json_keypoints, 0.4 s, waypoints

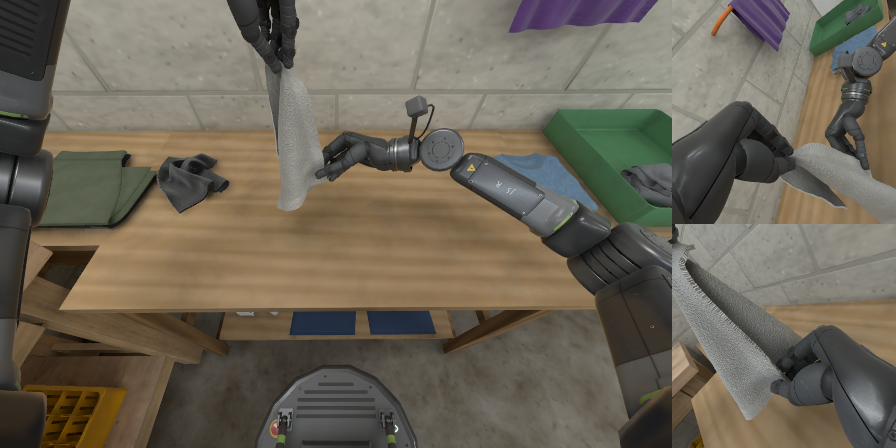R 518 31 938, -37 85 -38, 92 40 0, 1, tips 15 38 126, 23 54 126, 3 52 126, -13 47 122, -27 49 110. L 529 76 1126, 23 -11 -97, -54 81 -22, 0, tips 12 -37 125, 17 -54 126, 2 -52 126, -13 -47 121, -28 -49 109. Base. Head 0 46. Camera 145 0 1270, 59 0 -81, 0 -100 0
{"right": {"points": [561.8, -70.5, 983.9, 508.2, 27.1, 938.0, 527.0, 35.3, 938.0], "thumb": [15.4, 37.6, 125.7], "index": [22.6, 53.9, 126.4], "middle": [3.4, 52.4, 126.4], "ring": [-12.8, 46.9, 121.7], "little": [-27.4, 48.6, 109.6]}, "left": {"points": [501.1, 89.3, 1242.5, 523.1, 84.1, 1124.2, 534.0, 67.4, 1128.7], "thumb": [12.4, -37.4, 125.4], "index": [17.0, -54.0, 126.3], "middle": [2.5, -51.8, 126.4], "ring": [-13.0, -47.3, 121.2], "little": [-28.0, -48.8, 109.1]}, "base": [0.0, 0.0, 0.000], "head": [0.001, 0.799]}

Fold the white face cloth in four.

{"right": {"points": [575.1, -97.5, 1007.2, 528.5, -7.0, 942.9, 547.0, 0.5, 943.1], "thumb": [18.9, 71.9, 110.0], "index": [19.4, 35.2, 118.3], "middle": [4.5, 42.5, 121.5], "ring": [-12.8, 47.6, 121.7], "little": [-27.3, 48.5, 109.6]}, "left": {"points": [521.3, 88.5, 1233.4, 540.5, 85.6, 1114.5, 553.2, 70.7, 1118.6], "thumb": [18.5, -70.4, 110.7], "index": [19.5, -35.1, 118.5], "middle": [4.9, -42.2, 121.1], "ring": [-12.9, -47.0, 121.1]}, "base": [-0.2, -0.1, 0.000], "head": [-0.002, 0.798]}
